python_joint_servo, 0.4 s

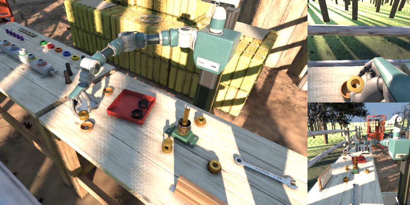R joints 81 54 -81 65 87 -42 42, 737 -322 79, 20 50 -84, 93 -37 0, 25, tips 16 19 124, 15 74 125, 7 45 62, -10 43 56, -22 42 50. Torso joints 572. Base. Camera 1125 300 731, -65 -40 -65, -56 83 5
arm.servo_j([1.413, 0.942, -1.407, 1.138, 1.520, -0.729, 0.741])
arm.gripper.move(0.025)
arm.move_thumb(0.016, 0.019, 0.124)
arm.move_index(0.015, 0.074, 0.125)
arm.move_middle(0.007, 0.045, 0.062)
arm.move_ring(-0.010, 0.043, 0.056)
arm.move_little(-0.022, 0.042, 0.050)
torso.move(0.572)
base.move(0.000, 0.000, 0.000)

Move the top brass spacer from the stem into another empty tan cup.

arm.servo_j([1.384, 0.909, -1.411, 1.114, 1.503, -0.695, 0.753])
arm.gripper.move(0.010)
arm.move_thumb(0.018, 0.043, 0.118)
arm.move_index(0.018, 0.050, 0.119)
arm.move_ring(-0.011, 0.043, 0.056)
torso.move(0.582)
